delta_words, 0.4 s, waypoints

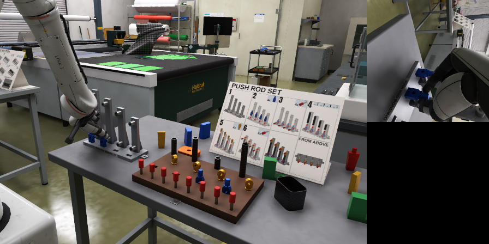R -315 419 1026, 42 69 59, -82 0 58, 7, tips 21 45 176, 23 82 179, 9 65 89, -14 61 79, -31 59 72. Base. Camera 462, 1 33 94, 100 -2 0

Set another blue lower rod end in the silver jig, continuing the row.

R left 12 up 23 near 22 open 19t500488500i499517499m500497511r500497511l501497509 B500500500
